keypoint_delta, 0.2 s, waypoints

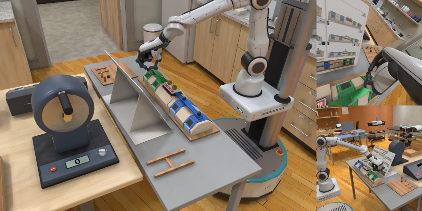R -44 717 1326, -2 100 0, -95 -2 32, 0, tips 25 51 155, 26 80 157, 9 64 89, -14 61 80, -31 60 72. Base. Camera 825, 1 59 81, 100 -2 0

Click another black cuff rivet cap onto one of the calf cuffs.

R528494481500501500508501497t501508496i502493496m500500501r500500500l501499501 B500500500
